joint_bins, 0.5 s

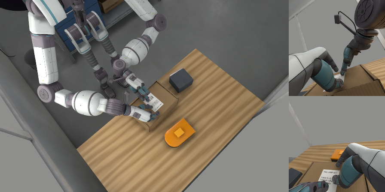R joints 45 36 -32 99 56 -47 45, 756 -92 125, 3 71 -70, 100 -1 3, 16, tips 19 34 152, 22 86 155, 9 55 93. L joints 54 22 -75 111 -42 -83 91, 670 -82 136, 74 -6 -67, -67 -19 -72, 16, tips 24 -32 154, 23 -82 155, 8 -54 93. Torso joints 517. Base. Camera 1055 -359 1287, -32 23 -92, 68 73 -5

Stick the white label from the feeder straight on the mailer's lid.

122 151 141 150 145 119 132 89 137 126 129 129 134 127 128 128 128 129 151 133 165 138 117 117 111 125 131 127 127 118 127 128 128 128 129 128 128 128
